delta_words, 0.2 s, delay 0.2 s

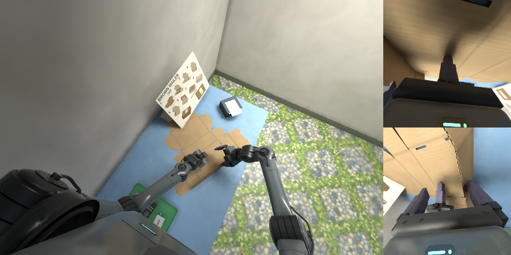R 178 884 155, -46 88 10, 42 31 -85, 94. L 93 951 172, 45 83 32, -58 -1 82, 0. Base. Camera 1772, 0 93 36, 100 0 0

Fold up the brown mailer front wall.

R left 9 down 5 away 9 tipaway 3 tipleft 1 close 1 L left 6 down 17 near 4 tipnear 1 tipleft 1 open 1 B500500500
